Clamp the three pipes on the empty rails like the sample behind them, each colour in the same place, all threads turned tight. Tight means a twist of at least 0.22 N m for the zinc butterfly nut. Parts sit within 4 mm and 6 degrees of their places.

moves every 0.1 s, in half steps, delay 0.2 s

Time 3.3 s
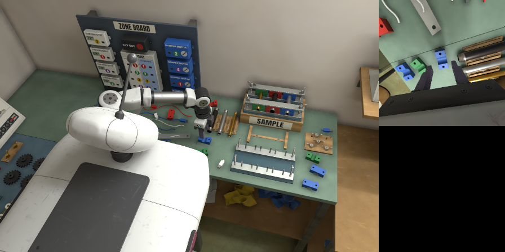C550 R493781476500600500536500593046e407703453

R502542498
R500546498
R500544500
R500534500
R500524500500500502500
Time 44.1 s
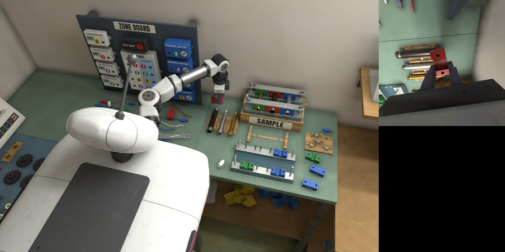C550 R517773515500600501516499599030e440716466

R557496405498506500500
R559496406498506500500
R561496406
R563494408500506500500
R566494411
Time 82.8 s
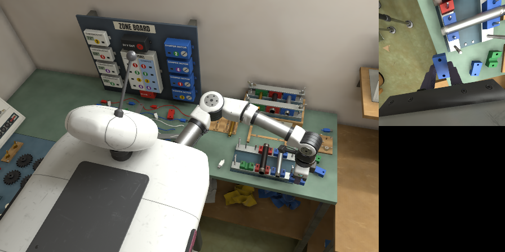C550 R579771407501600501535499594030e496704451

R466518567500492502500
R483536546
R493538523
R498526510
hold
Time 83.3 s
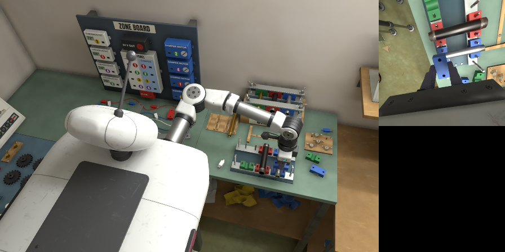C550 R570773422500600500529500596030e486705457

hold
hold
R500506500
R500512500498500498500
R500516500
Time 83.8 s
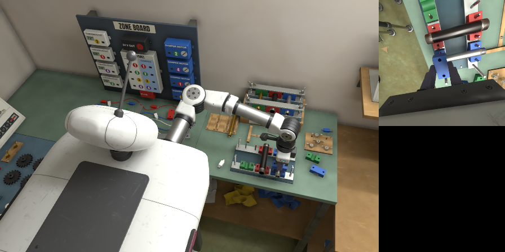C550 R570775423500600500529500596030e486706457

R500516500
R500516500
R500518500
R500516500
R500514498
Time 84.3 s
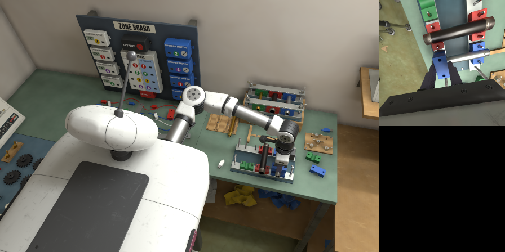C550 R570780423501600500529500596030e485709458

R500512498
R500512500
hold
hold
hold
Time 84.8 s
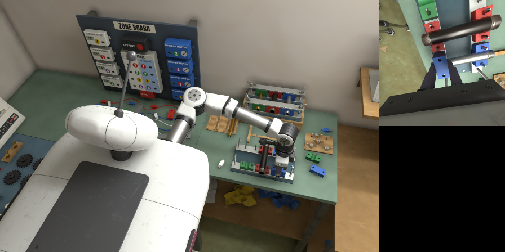C550 R570782423501600500529500596030e486710458

R500502500500500500510
R500502500500500500508
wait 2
R502490500
R502472500
R512450500500502500500
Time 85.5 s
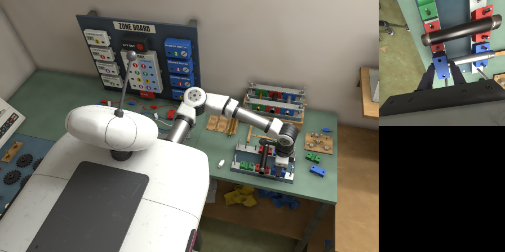C550 R570782423501600500529500596038e486710458

R532434502500506500500
R560436504500512500500
R589456505500518500500
R605482506500520500500
R611502508502522500500
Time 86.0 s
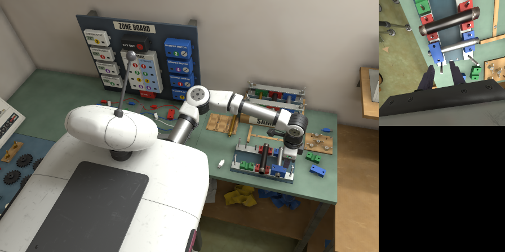C550 R581769423501600499537500593038e494706453

R608520509502522500500
R604534508502522500500
R588550507500518500500
R569562503500514498500
R542562504502508498500
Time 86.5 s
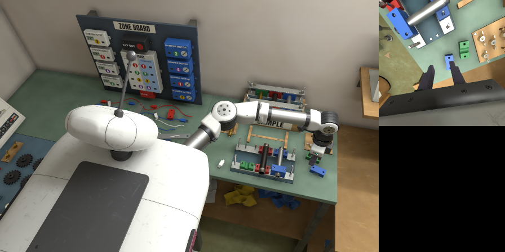C550 R607774425500600499553501585038e517714436

R520550502502504498500
R508532502
hold
hold
hold
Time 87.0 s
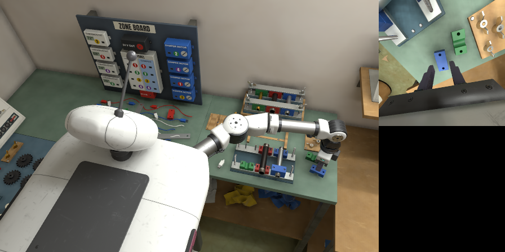C550 R613784425500600500556500583038e522721431

R498512500
R498522500
R498532500
R500532500
R500530500
R500522500
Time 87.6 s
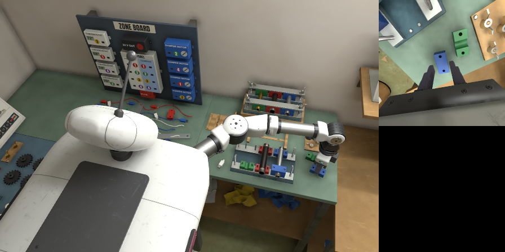C550 R613789425500600500556500583038e522723431

R500512500
hold
hold
R500500500500500500463
hold
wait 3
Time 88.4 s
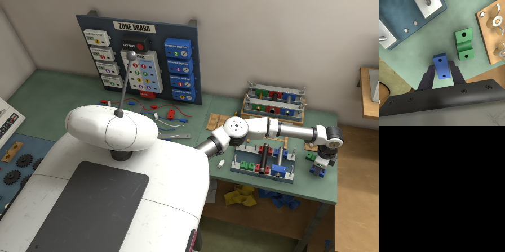C550 R612793425500600500556500583038e522725431

hold
R500496500
R498480500
R492460500500498500500
R469438502500494500500
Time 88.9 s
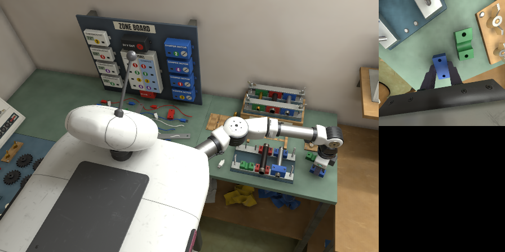C550 R612792425500600500556500583030e522724431

R444426505500488500500
R426422514500484500500
R416428522498482502500
R414434534498480502500
R415442548500480502500
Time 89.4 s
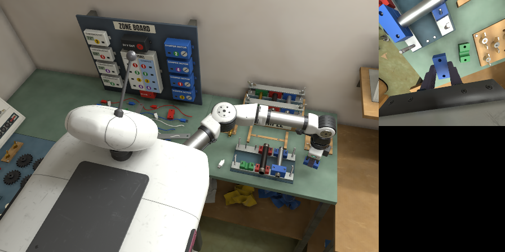C550 R599774428501600501547499588030e508712444

R418458563500480502500
R423480572500480502500
R440516566500482500500
R460546549500488500500
R480554527
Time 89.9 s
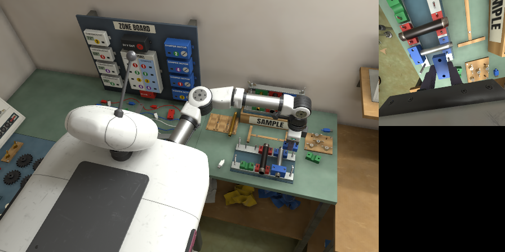C550 R579766443501600500531499595030e489706456

R494540511
R500522502
hold
hold
hold
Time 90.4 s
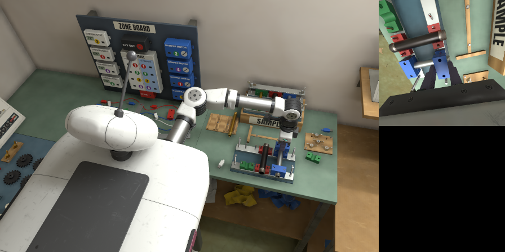C550 R577775447501600500529499596030e486710458

R500504500500498500500
R500512500
R500516500
R500516500
R500516500
R500518500
R500518500
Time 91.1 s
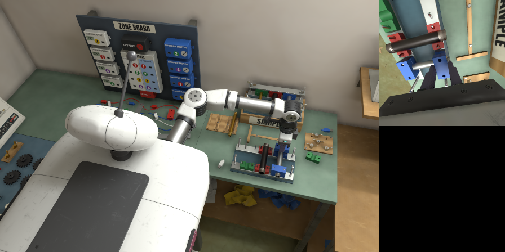C550 R577778447501600500529499596030e486712458

R500516500
R500512500
R500510500
R500506500
hold
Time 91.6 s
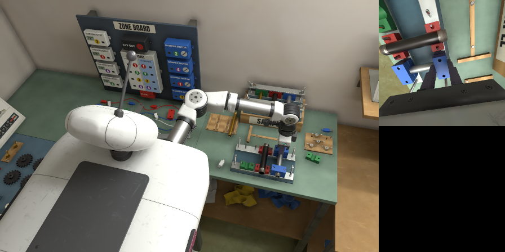C550 R577782447501600500529500596030e487714458

hold
R500502500500500500510
R500502500500500500508
hold
hold
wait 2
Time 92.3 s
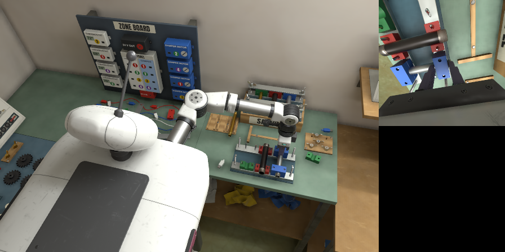C550 R577783447500600500529500596039e487714459

R500488500
R500470500
R492446500500504500500
R477424502500508500500
R453420503500516500509
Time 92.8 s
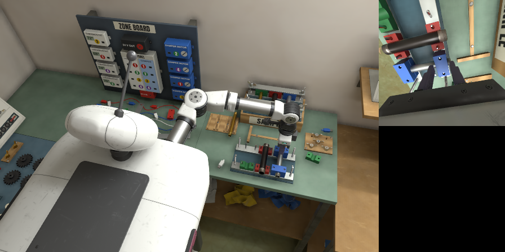C550 R576777447501600500529499596038e486711458

R426436504500526500500
R404464503500536500500
R395490504500538500500
R393508505498540502500
R391516505498540502500
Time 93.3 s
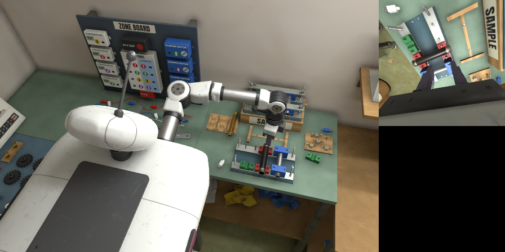C550 R557764448501600501551498586047e466703463

R391518505500540502500
R391516503500538500500
R393516503500538502500
R393516505500540502500
R393518505500540502500
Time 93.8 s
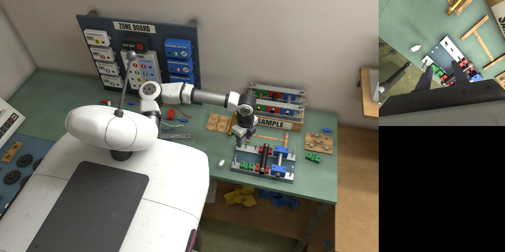C550 R530768449501600500577499563047e439706464

R391518505500538500500
R393516503500538500500
R393516503500540502500
R393516503500540502500
R393516505500538502500
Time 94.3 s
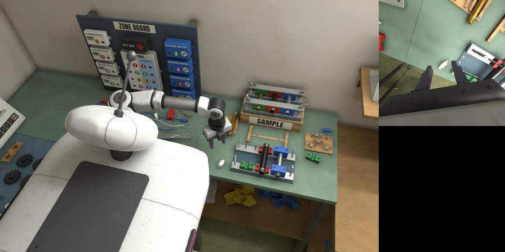C550 R502772451501600501594499533047e411711457

R393516505500538502500
R393516503500538502500
R393518503500540500500
R393518505500540500500
R399522505500538502500
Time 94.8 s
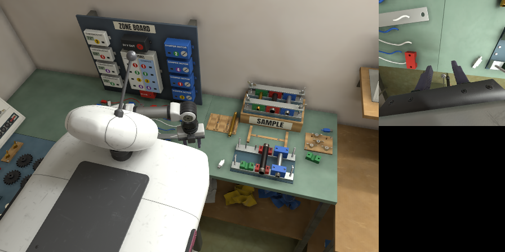C550 R475777452501600501600499499047e384717439

R409526505500534502500e437530414
R430530503500526502500
R457530502500516500500
R480522500
R494510501
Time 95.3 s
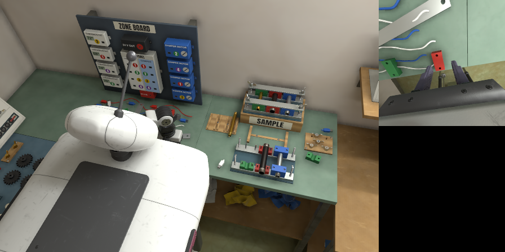C550 R454783454501600500596499473047e369724419

hold
hold
hold
R500510500
R500520500
R500528500500502500500
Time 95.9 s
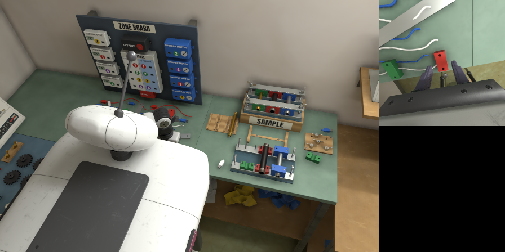C550 R454785454501600500596499473047e369725418

R500530500
R498528500
R500522500
hold
hold
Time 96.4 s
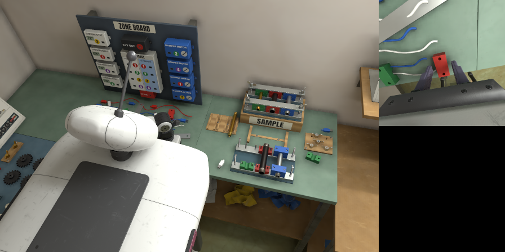C550 R453792454501600500596499472047e369728419

R500500500
R498500500500500500460
R500500500500500500460
R500500500500500500460
hold
R500500500500500500460
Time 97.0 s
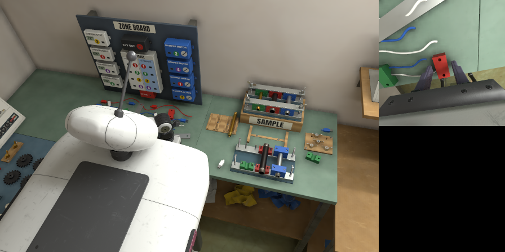C550 R454792454501600500596499472041e369728419

hold
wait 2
R500490500
R504472501500498500500
R521458508500490500500
R549450520500480500500
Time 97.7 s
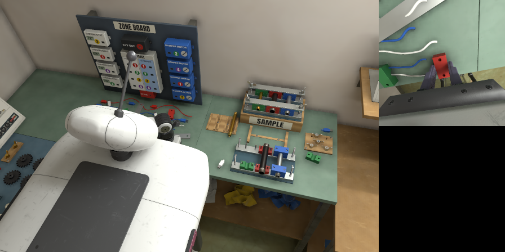C550 R454791454501600500596499472029e369727419

R576452529500472502500
R592460530500466500500
R597472527500462500500
R597478523500462498500
R597480517500462500500e581486575
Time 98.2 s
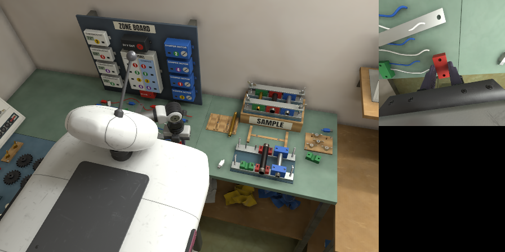C550 R470780459500600500600500494029e383720439

R594480510500462500500e585492568
R593482506500462500500e584488559
R592482500500462498500
R589482493500460498500
R588480487500460498500
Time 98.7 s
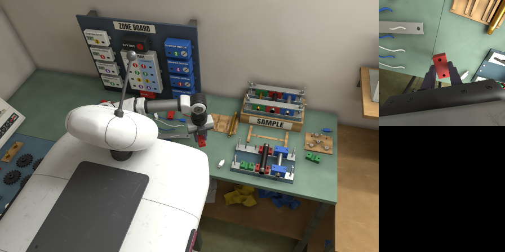C550 R494775462500600500596500527029e406716456

R585480482500462500500
R584480476500462500500
R583482470500462500500
R583482463500462498500
R581482459500462500500
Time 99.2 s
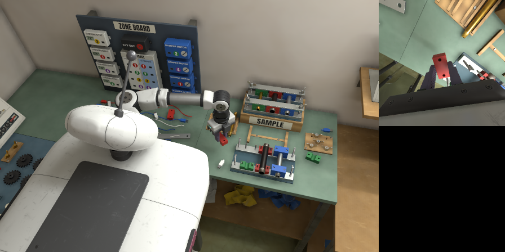C550 R516770457500600500581500558029e427710463

R581480453500462500500
R578480446500462500500
R575482439500460498500
R574488435500460498500
R573500431500462500500
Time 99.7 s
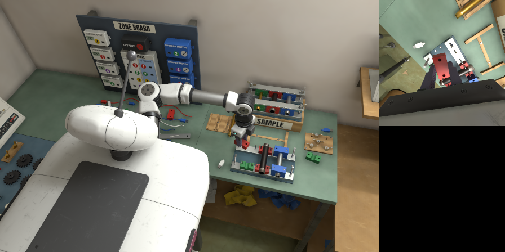C550 R537765445500600500557500582029e450704465

R566520434500466500500
R552542445500474500500
R532550463500482498500
R514544482
R503528494
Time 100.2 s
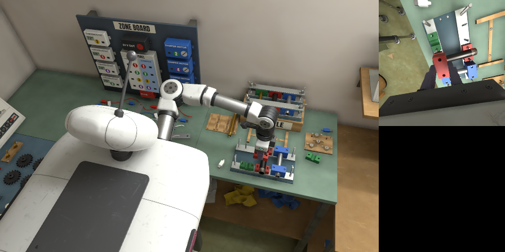C550 R553770429500600500531500595029e469704462

R500512498500500500500
hold
R500500500
hold
R500504502
